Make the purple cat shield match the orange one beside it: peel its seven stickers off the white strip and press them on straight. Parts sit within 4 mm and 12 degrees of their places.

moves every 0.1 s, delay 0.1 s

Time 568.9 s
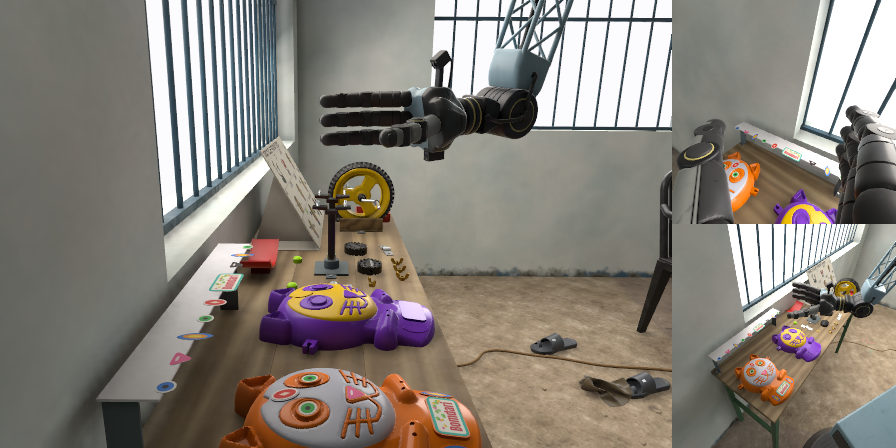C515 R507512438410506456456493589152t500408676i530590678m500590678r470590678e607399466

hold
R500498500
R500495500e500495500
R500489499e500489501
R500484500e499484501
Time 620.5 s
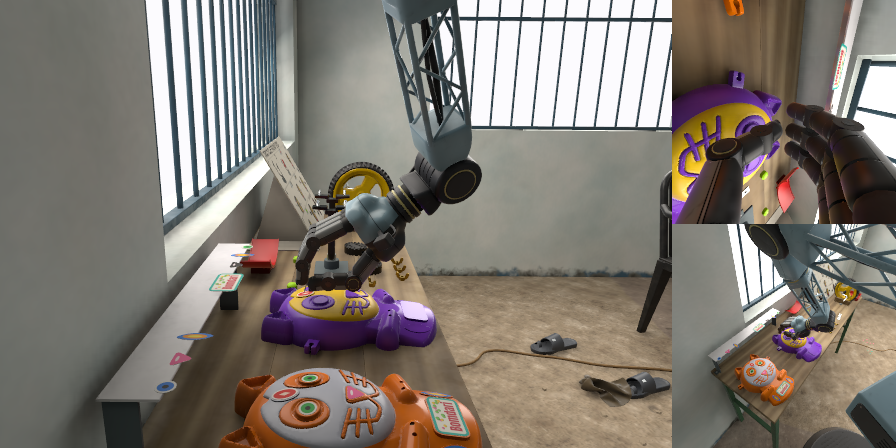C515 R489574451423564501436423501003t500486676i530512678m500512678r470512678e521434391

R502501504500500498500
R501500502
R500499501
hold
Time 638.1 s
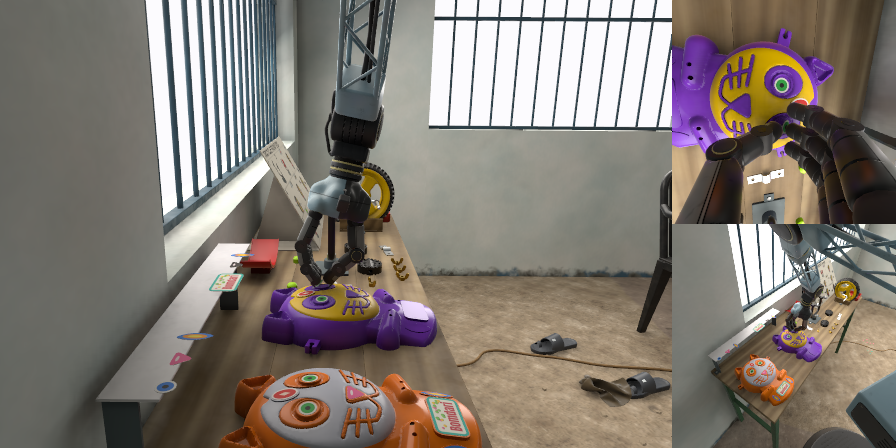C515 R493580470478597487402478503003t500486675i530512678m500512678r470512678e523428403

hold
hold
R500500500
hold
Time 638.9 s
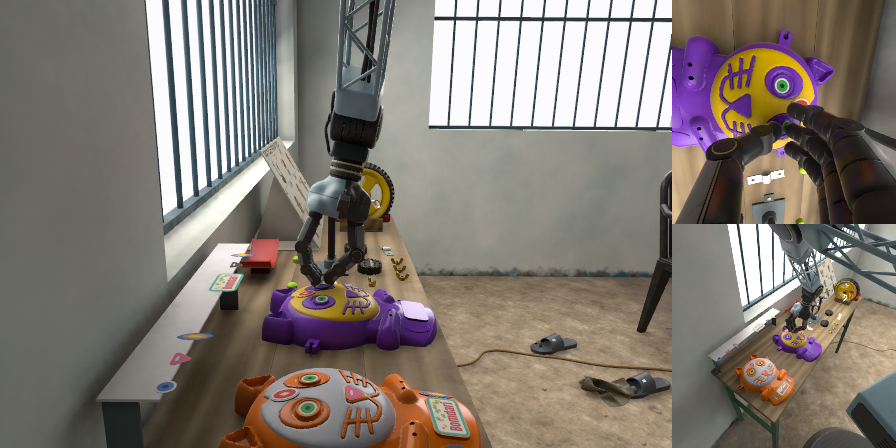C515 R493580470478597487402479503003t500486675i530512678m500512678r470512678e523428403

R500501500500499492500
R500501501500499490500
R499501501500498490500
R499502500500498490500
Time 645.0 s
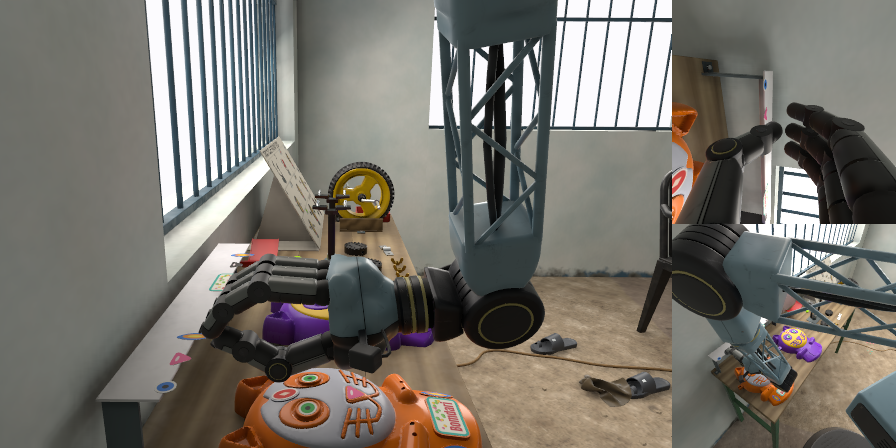C515 R471560373401512500488401500003t500486676i530512678m500512678r470512678e529442339

R492519499
R491519499
R492515499
R491508499
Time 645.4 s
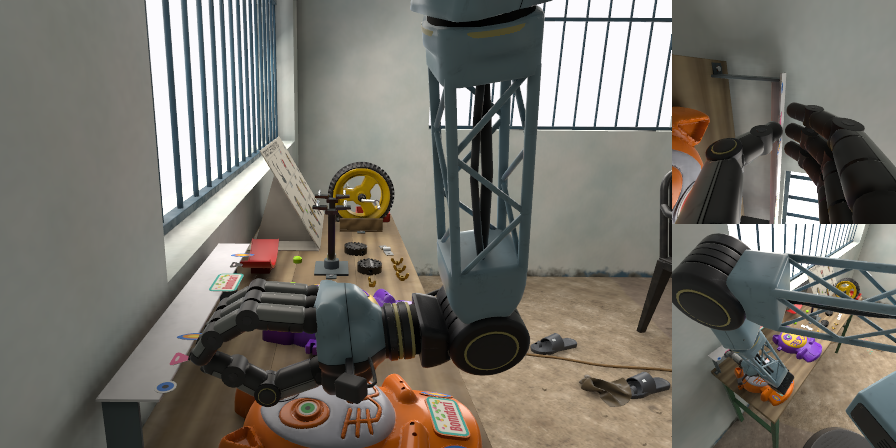C515 R467568372401512500488401500003t500486676i530512678m500512678r470512678e528449340

R491504500
R492501500
R495499500
R498498500
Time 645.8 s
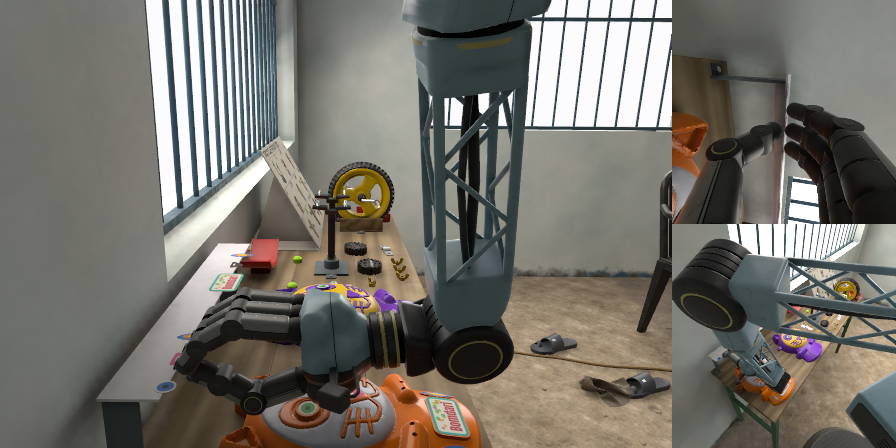C515 R464569372401512500488401500003t500486676i530512678m500512678r470512678e528450341

R499498500
R500498500
R500497500
hold
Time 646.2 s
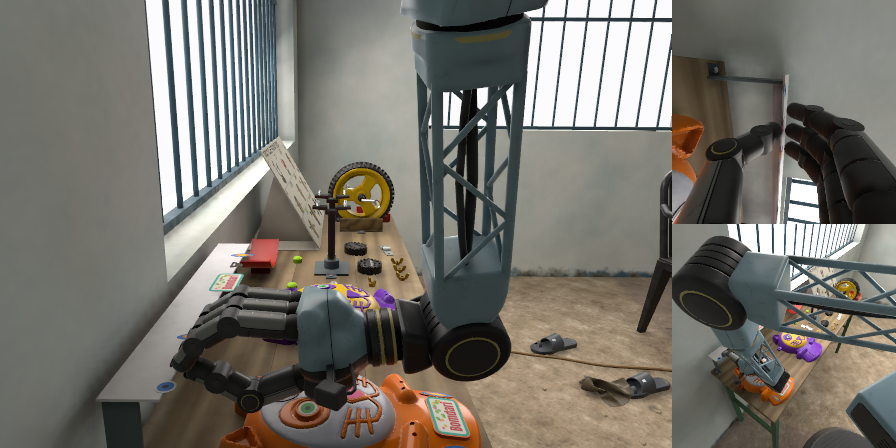C515 R463569372401512500488401500003t500486676i530512678m500512678r470512678e528450341

R501497501
R501497501
R501496500
R502495500
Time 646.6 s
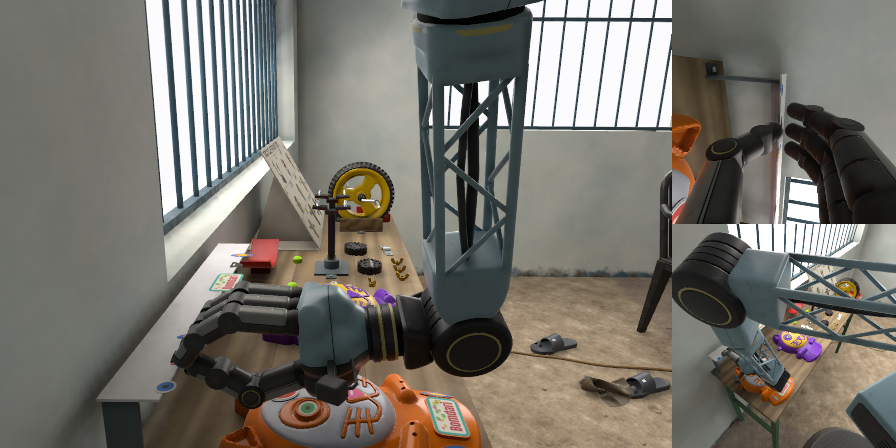C515 R463567372401512500488401500003t500486676i530512678m500512678r470512678e528448341

R504492500
R506490500e503493494
R509490500e503493494
R511491502
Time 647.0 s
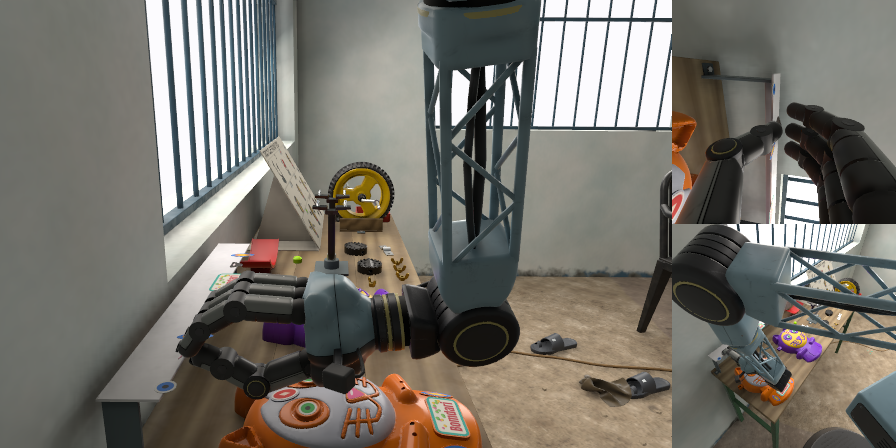C515 R466564372401512499488401500003t500486676i530512678m500512678r470512678e529446340

R510495509500500499500
R510500518500500498500
R513503528500500497500
R517505536500500496500
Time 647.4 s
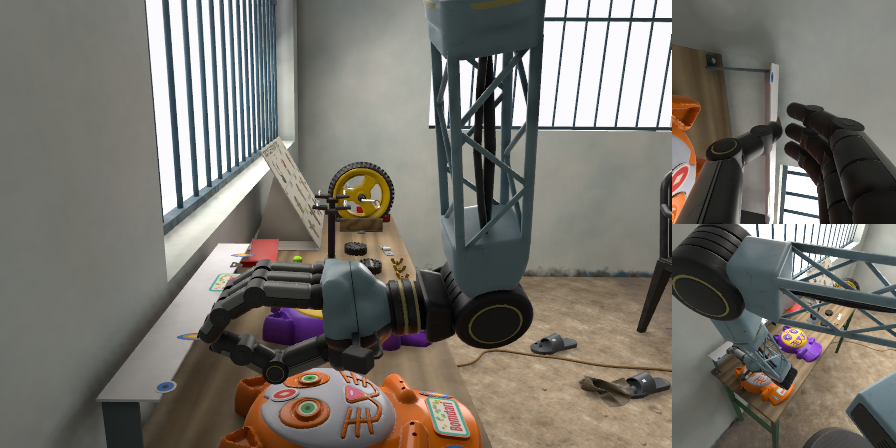C515 R470563377401514500486401500003t500486676i530512678m500512678r470512678e529444341

R519506543500500495500
R521507547500500495500e492509521
R522507548500500494500e493511521
R522507548500500494500
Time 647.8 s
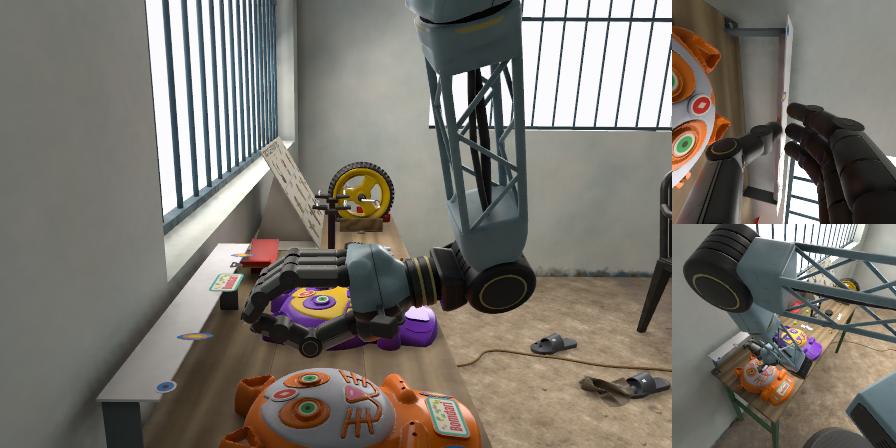C515 R479566396402522500478402500003t500486676i530512678m500512678r470512678e525446349

R522506549500500495500
R522508549500500494500
R522507549500500494500e494514527
R522506548500500494500e495514528
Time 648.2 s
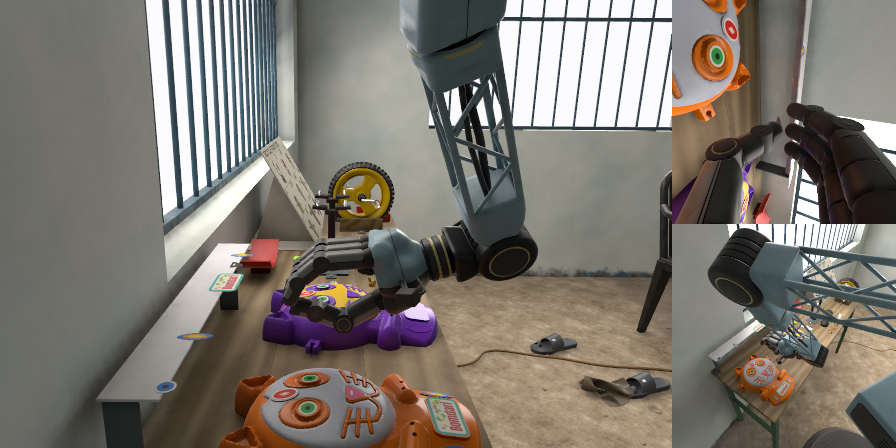C515 R488569416405530499470405500003t500486676i530512678m500512678r470512678e522451361

R522507548500501494500e496515530
R522507549500501494500e497516530
R522507548500500494500e497515531
R522507547500500494500e498515531
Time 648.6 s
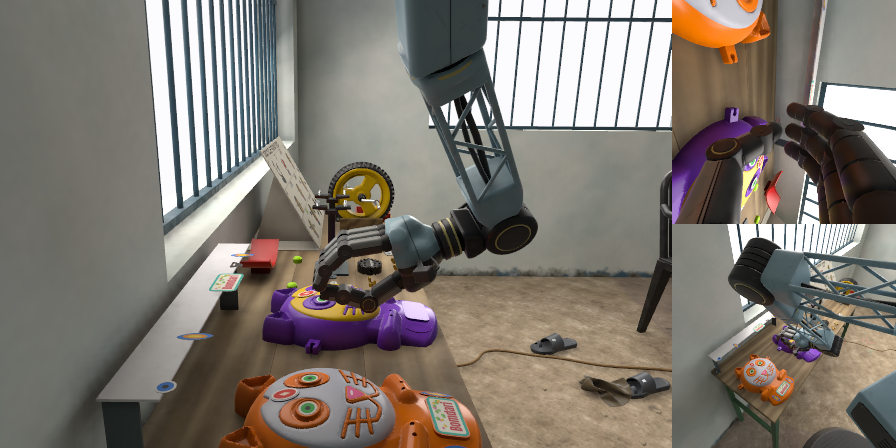C515 R497572437407538500462407500003t500486676i530512678m500512678r470512678e520457373

R520506545500501495500e499514529
R518505540500501496500e500513527
R514505532500500496500e501512522
R511504525500500497500
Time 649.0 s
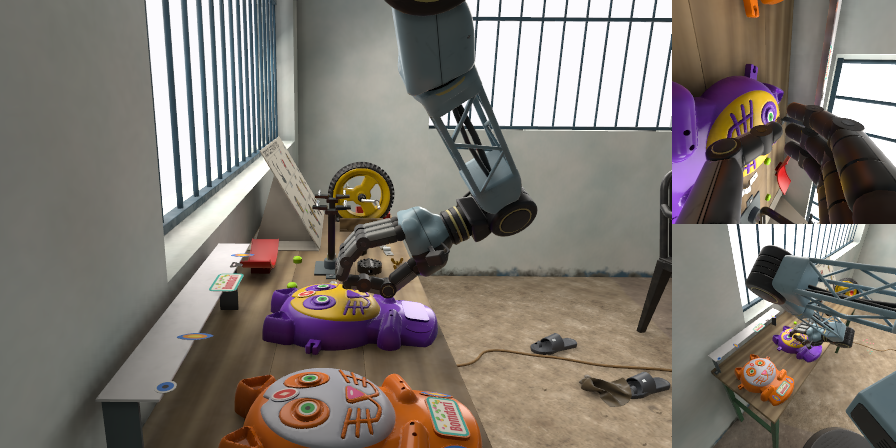C515 R506575455410544500456410501003t500486676i530512678m500512678r470512678e520464386

R507502516500500498500
R505501510
hold
R501500502
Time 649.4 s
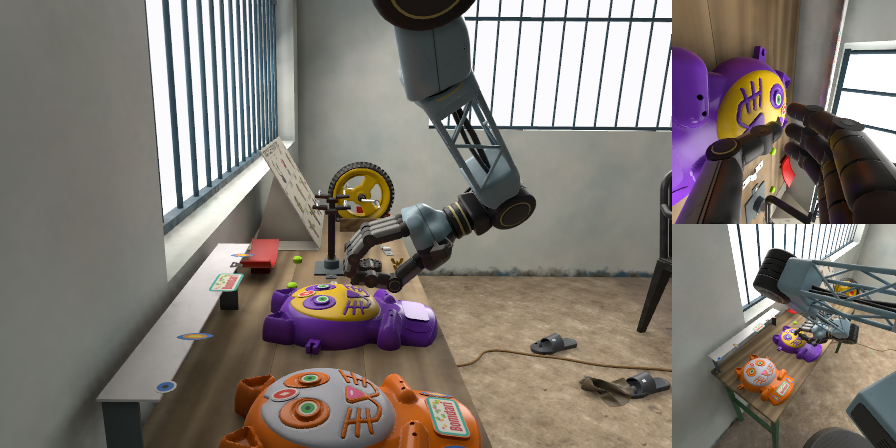C515 R509576461411547499453411500003t500486676i530512678m500512678r470512678e520466392

hold
hold
hold
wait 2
R501507500
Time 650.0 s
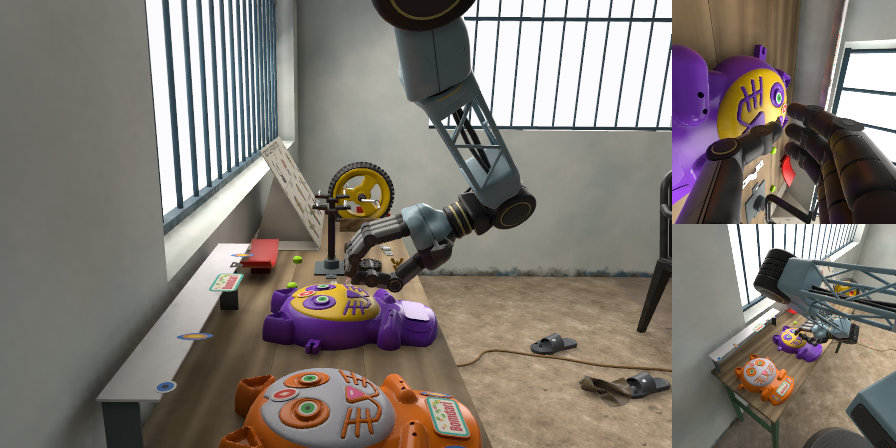C515 R509576462411546500454411500003t500486676i530512678m500512678r470512678e520466392

R502513499500500499500
R502512499500500497500
R501506500500500496500
R500502500500500494500
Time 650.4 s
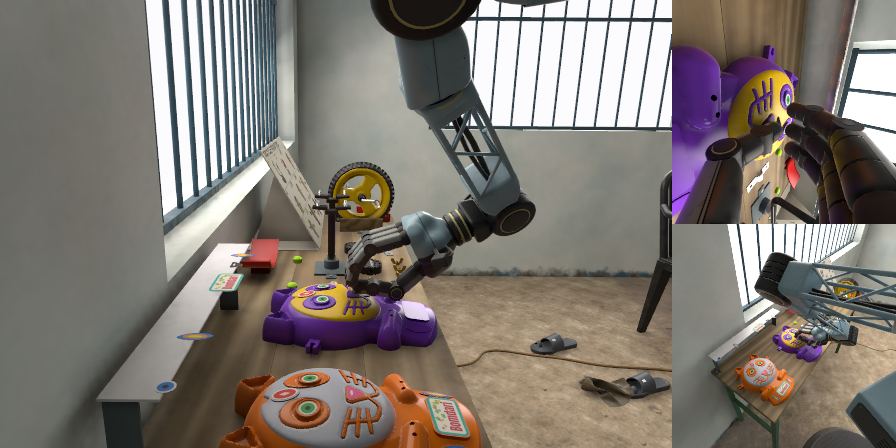C515 R509580461413549500451413500003t500486676i530512678m500512678r470512678e520469392

R500501500500500492500
R500500500500500492500e498490485
R501499500500500492500
R500499500500500492500
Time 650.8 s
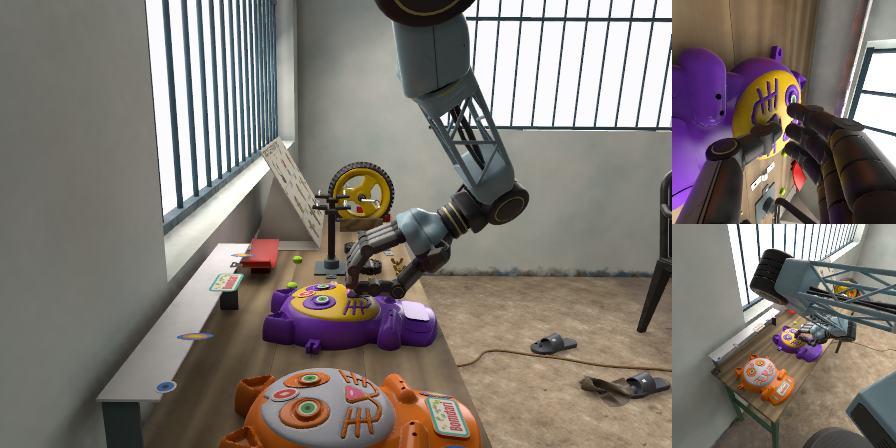C515 R509581461418557500443418500003t500486676i530512678m500512678r470512678e520466388

R499499500500500492500
R499499500500500491500
R500499500501500491500
R500499500501500492500
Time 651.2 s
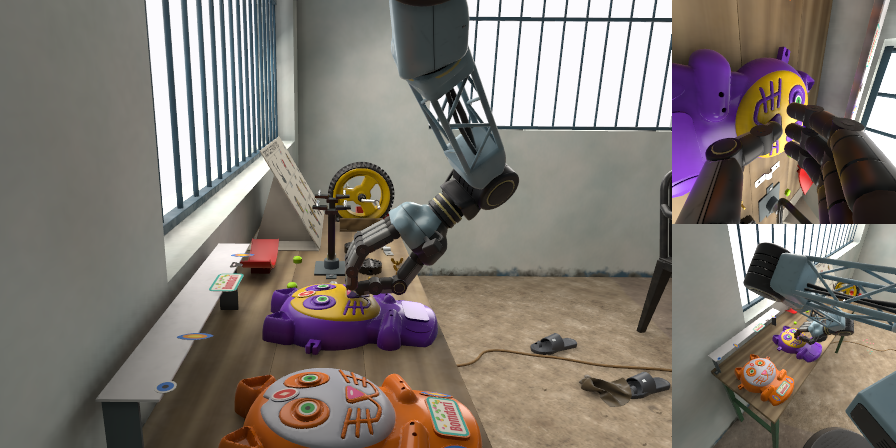C515 R509581461426567499433426500003t500486676i530512678m500512678r470512678e519461384

R499499500500500492500
R499500500500501491500
R499500500500500491500e500490486
R499499500500500491500
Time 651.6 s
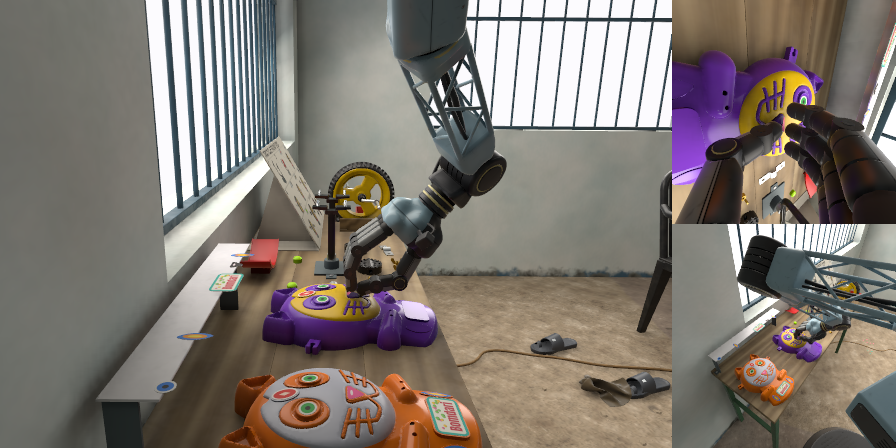C515 R509581461434575500425434500003t500486676i530512678m500512678r470512678e519457379

R499499501500500492500
R498499501500500491500
R498500500500500489500
R498500499500500489500
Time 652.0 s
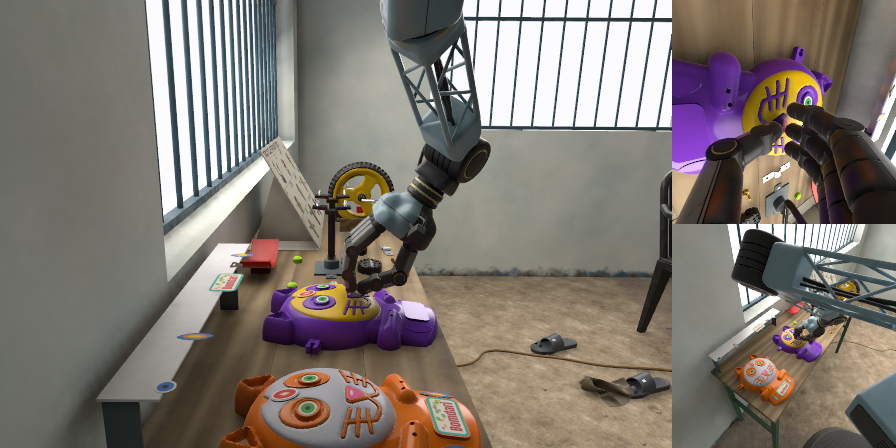C515 R509581461444583499417444500003t500486676i530512678m500512678r470512678e520453375

R499500500500500490500
R499500501500500493500
R499499500501500496500e501500492
R500499500501500498500
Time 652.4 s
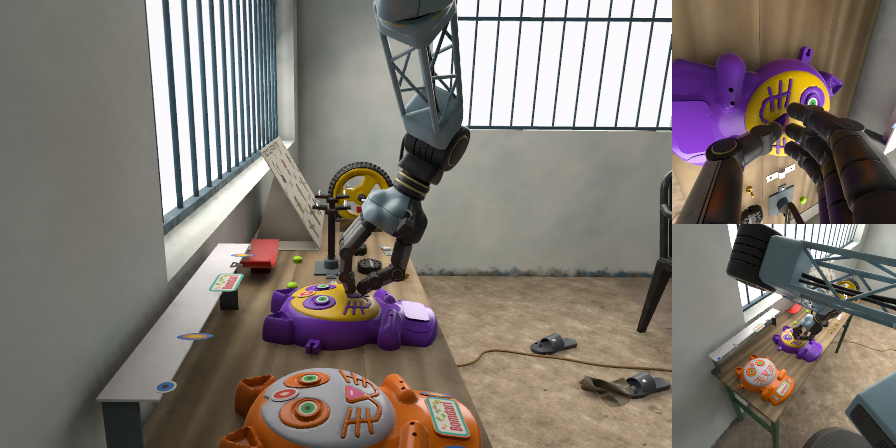C515 R509581462455589499411455500003t500486676i530512678m500512678r470512678e520449372

R500500500500500499500
hold
hold
hold
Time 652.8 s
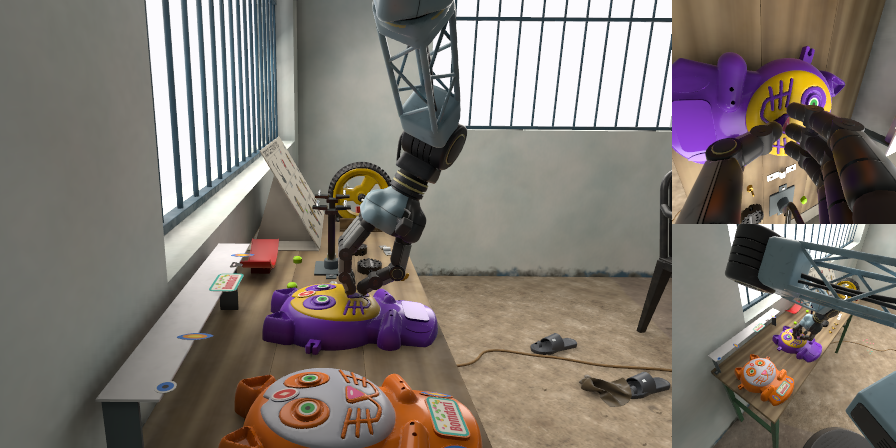C515 R508581462456590500410456500003t500486676i530512678m500512678r470512678e520450371

hold
hold
hold
hold
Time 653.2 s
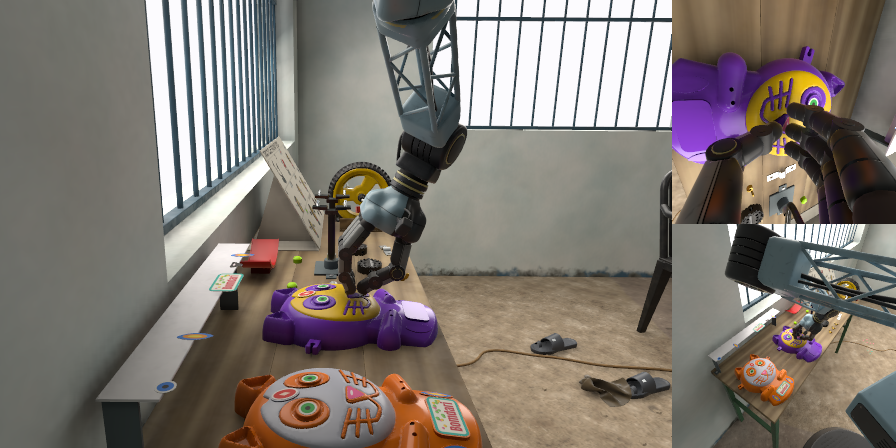C515 R508581461456590500410456500003t500486676i530512678m500512678r470512678e520450371

R501500499499508498500
R501500498497514495500
R500500498497511492500
R499501500498504490500
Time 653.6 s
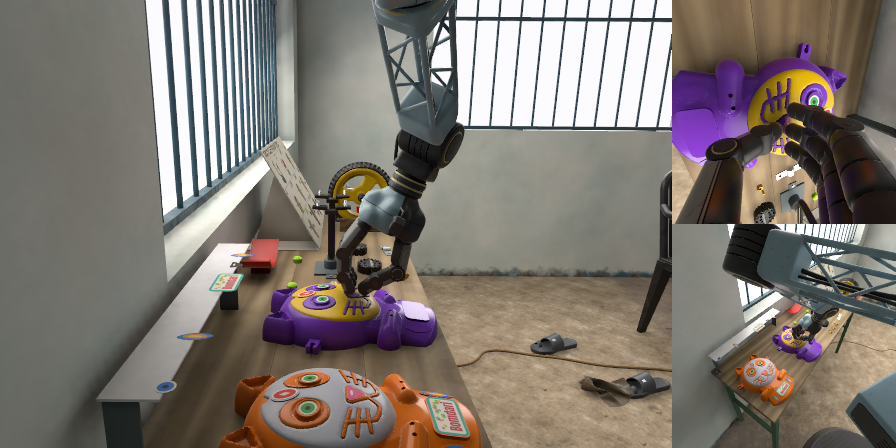C515 R509581461460592502409460512003t500486676i530512678m500512678r470512678e520447371

R499501501499501493500
R500499500500500497500
hold
R500500500
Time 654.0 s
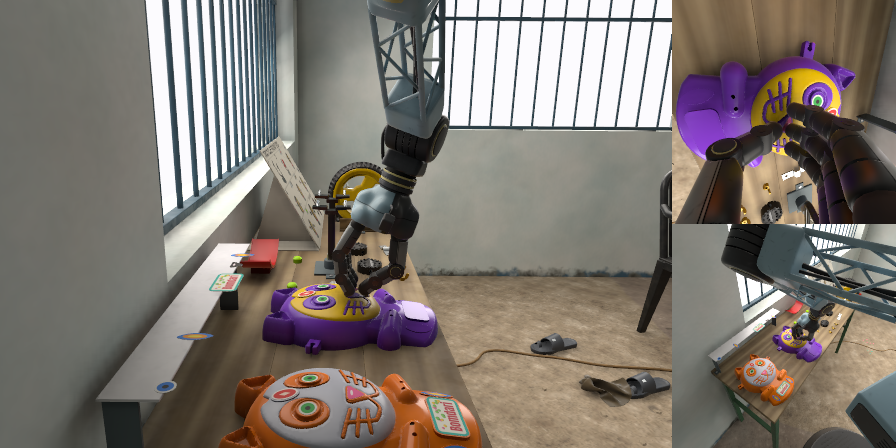C515 R509581461468595502406468514003t500486676i530512678m500512678r470512678e521443371

hold
hold
hold
hold
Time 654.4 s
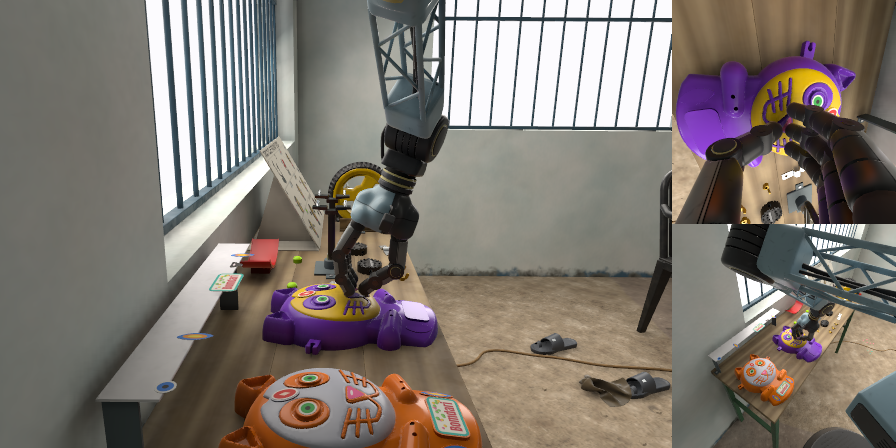C515 R509581461468595502406468514003t500486676i530512678m500512678r470512678e521443371

R499500500499500496500e500499498
R499500500499500492500
R498501500499500492500
R498502500499500493500
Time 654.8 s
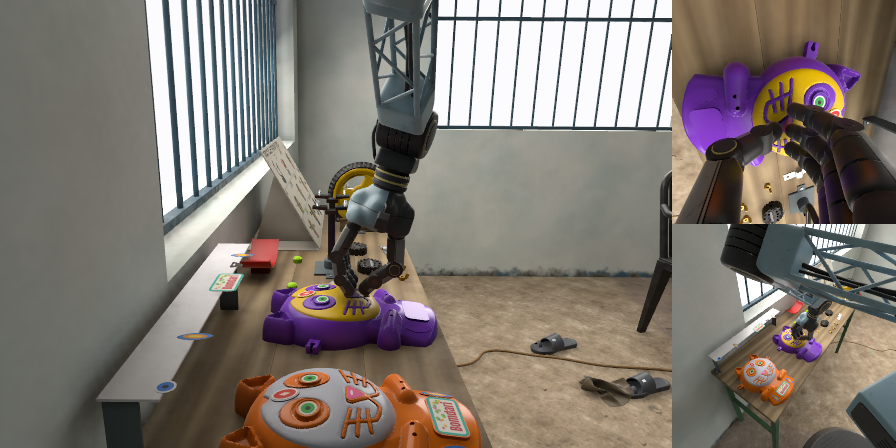C515 R509581461474597501404474514003t500486676i530512678m500512678r470512678e521443370

R498502501499500493500m500501500
R498502501500499494500
R499502501500500496500
R499503500500500497500
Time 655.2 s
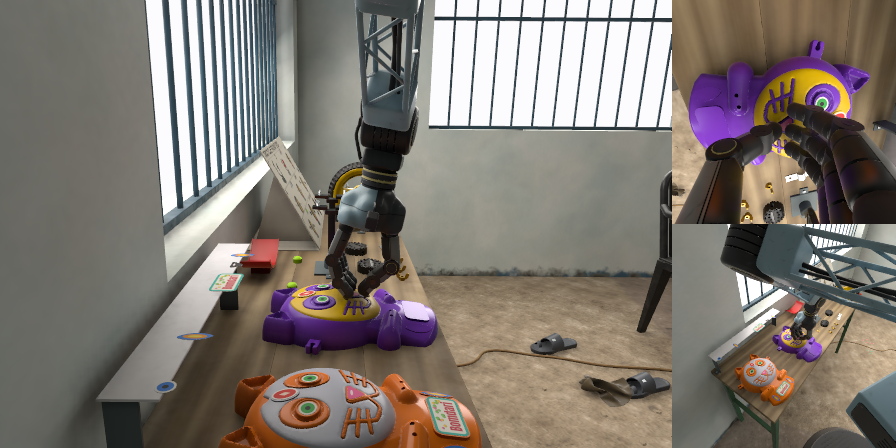C515 R508582461483598500402483514003t500485676i530512678m500511677r470512678e521443370

hold
hold
R501500500
R502497500499500500500m500503502
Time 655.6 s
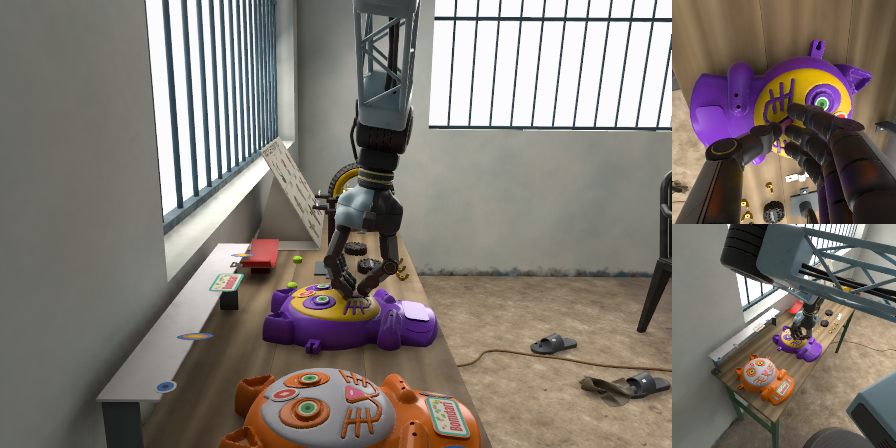C515 R508582461484599500402485514002t500485676i530512678m500511677r470512678e521443370

R504496500
R505496500m500501501
R507498499m500499500
R507501499
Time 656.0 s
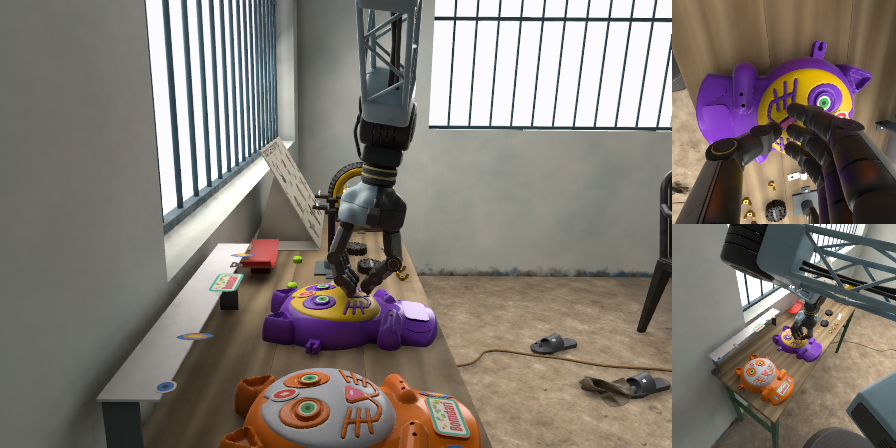C515 R509581461484599499402485514005t500485676i530512678m500513679r470512678e521442371

R504504499
R501506500
R499506500
R499505500
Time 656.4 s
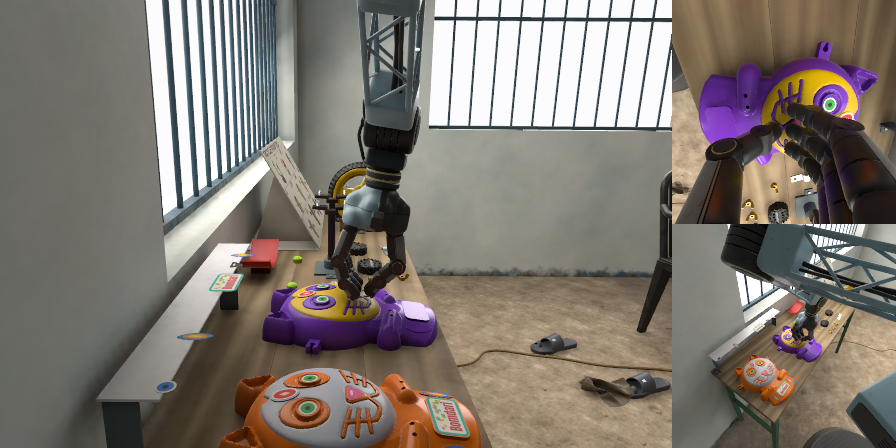C515 R510582461484599499402485514003t500485676i530512678m500512678r470512678e521442371

R500505500m500501500
hold
Rm500502501
Rm500502502
R501503500500500500500e500505497
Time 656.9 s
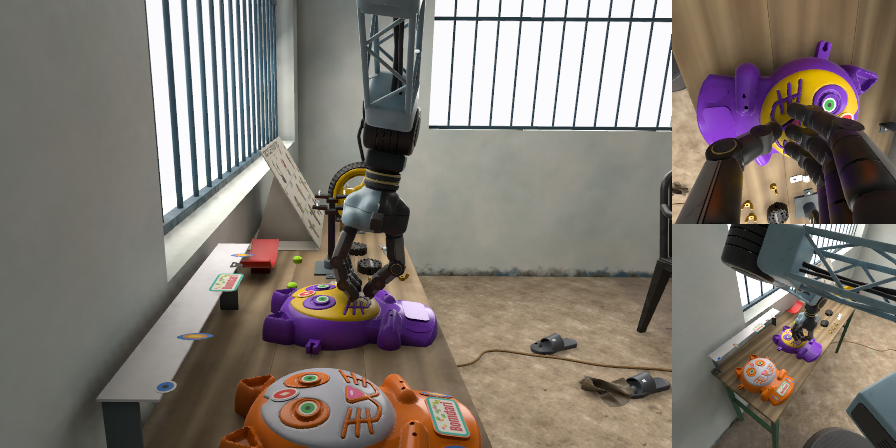C515 R510583461484599499402484514003t500485676i530512678m500511677r470512678e521443371

R501499500500500503500
R501493499501499506500m500502502
R498486498501499511500m500502502
R495481496501499515500m500499500
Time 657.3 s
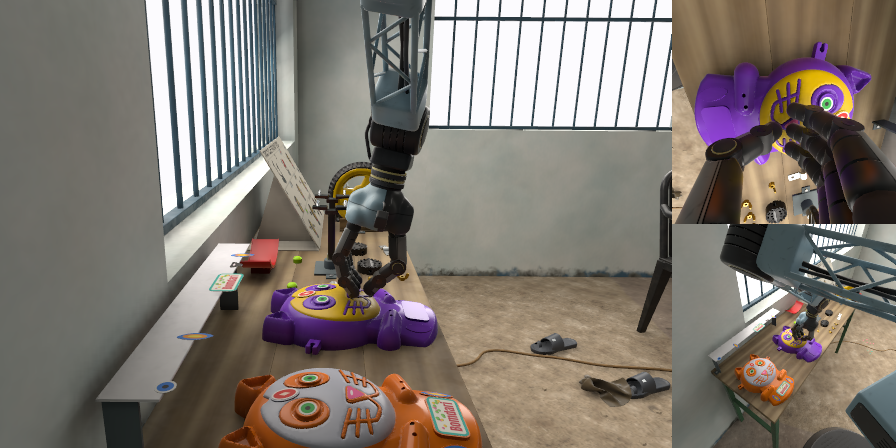C515 R510581461478597500403478513004t500485676i530512678m500513679r470512678e521442370

R488482492501498517500m500499499e501490496
R480485487501498519500e501496491
R476487483502498519500e502501489
R475488483502498519500e502504489
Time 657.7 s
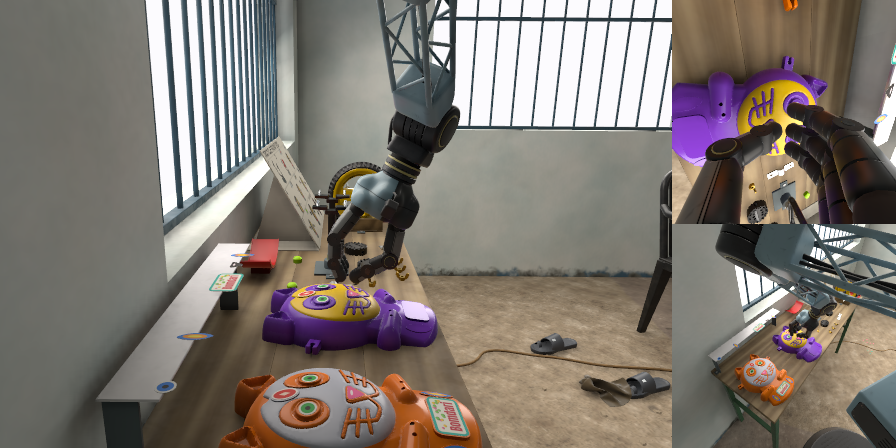C515 R504573456454589501412454511003t500486676i530512678m500512678r470512678e521438369

R474488483502498519500e501505490
R474488483501498520500e500507493
R474488482501498520500e500509494
R474489483501498520500e500512494
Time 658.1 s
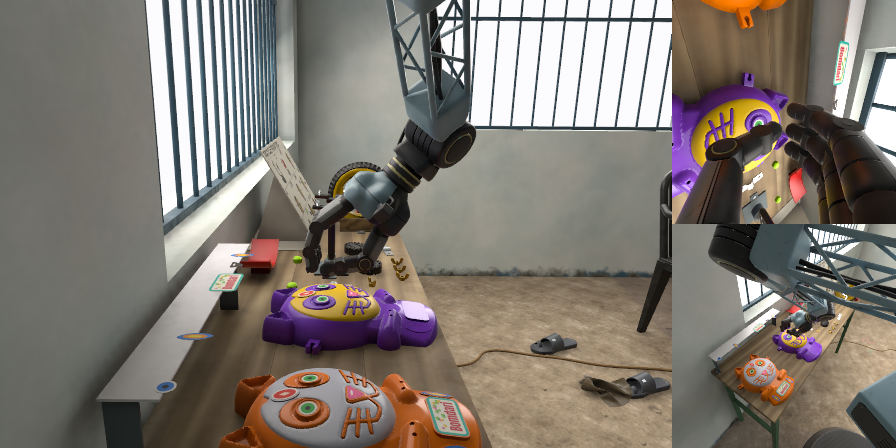C515 R492568449432573502427432507004t500486676i530512678m500512678r470512678e522439364

R473489483502498520500e500513494
R474489483502497519500e500515496
R476490484501497518500
R479492485501498516500
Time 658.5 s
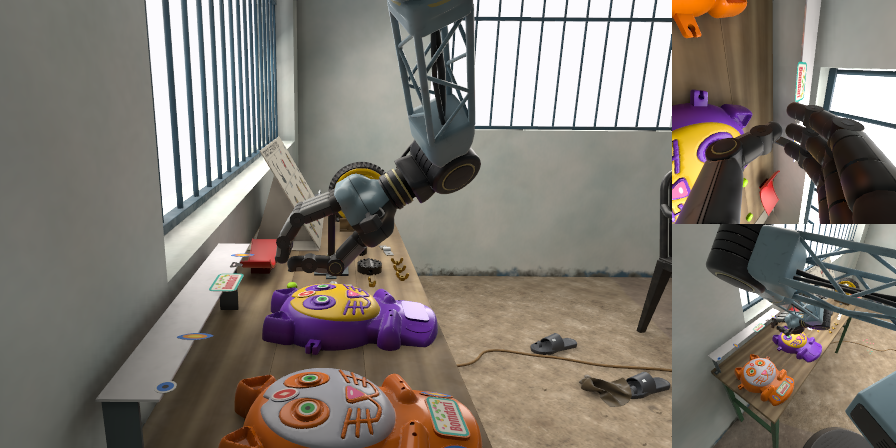C515 R481562442415553501447415502004t500486676i530512678m500512678r470512678e522444361

R482493488501499514500
R486494490500499511500
R491496494500499507500
R495498497500499504500
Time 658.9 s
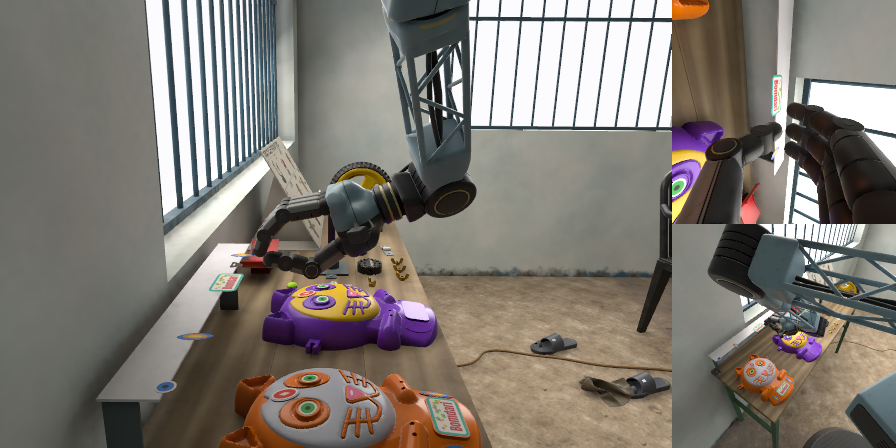C515 R473559437407537500463407501004t500486676i530512678m500512678r470512678e522447361

R497499499
R499500499500500501500
R500500500500500501500
hold
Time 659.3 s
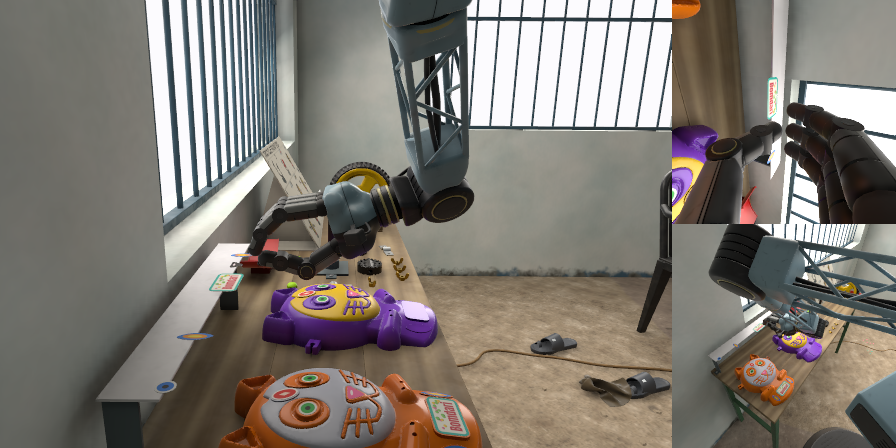C515 R472558436406534500466406500004t500486676i530512678m500512678r470512678e522448362

hold
hold
hold
R498506495500500499500t500497500i500503500m500503500r500503500e501504494
R495512490e502508490
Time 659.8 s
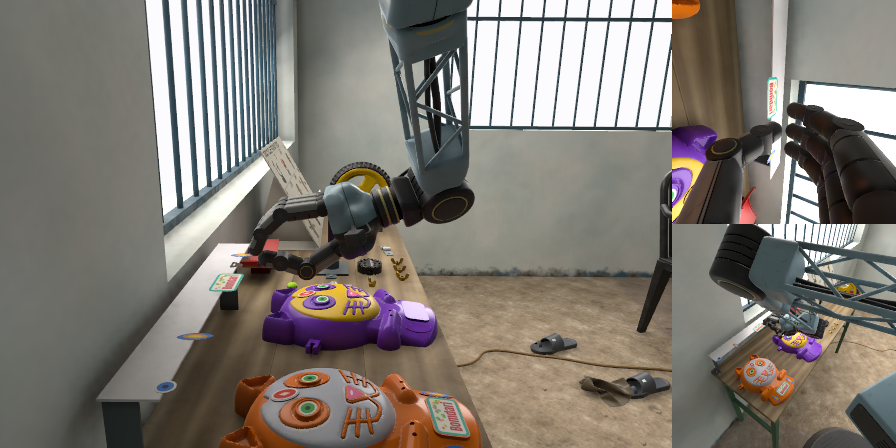C515 R472559436406534499466406500004t500486676i530512678m500512678r470512678e522449362

R493517486500501498500
R492518485500501498500
R490514488
R490511492500500499500
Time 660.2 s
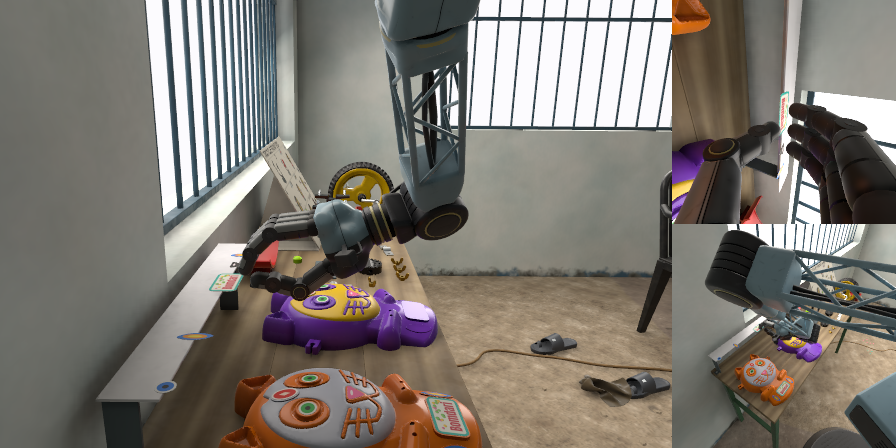C515 R469566431407536500464407500009t500483676i530515678m500515678r470515678e523451358

R488506496
R488503497
R489502499
R491501500
